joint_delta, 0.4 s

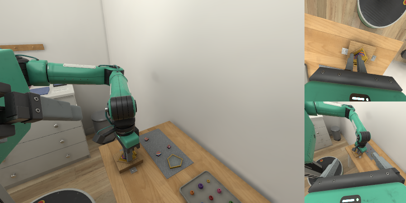R joints 35 62 14 138 -61 86 -21, 361 -249 336, 29 76 -58, 95 -15 27, 110. L joints 81 11 -89 101 -99 91 -69, 488 -63 38, 1 0 -100, -36 93 0, 12. Torso joints 543. Camera 484 -444 453, 22 87 -45, 97 -25 0

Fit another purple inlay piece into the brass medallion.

L500499500498501500500515
